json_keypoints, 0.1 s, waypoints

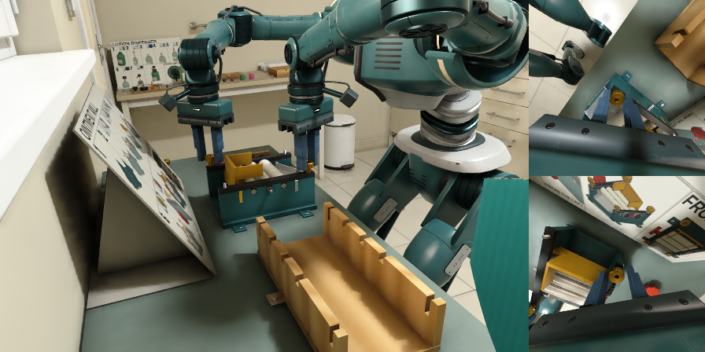R 495 -28 106, 0 0 -100, 68 -74 0, 33. L 322 93 104, 0 0 -100, 89 45 0, 23. Base. Camera 615 769 384, -26 -88 -38, -95 31 -6
{"right": {"points": [495.2, -28.0, 225.6, 476.9, -8.0, 105.7, 512.9, -47.3, 105.5]}, "left": {"points": [322.1, 93.1, 224.4, 341.8, 102.8, 104.4, 303.2, 83.2, 104.3]}, "base": [0.0, 0.0, 0.000]}

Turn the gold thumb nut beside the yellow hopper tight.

{"right": {"points": [495.2, -27.6, 225.8, 488.0, -19.9, 105.8, 501.7, -34.9, 105.7]}, "left": {"points": [321.3, 92.6, 224.6, 345.6, 105.4, 104.7, 298.2, 80.9, 104.4]}, "base": [-0.4, 0.3, 0.000]}
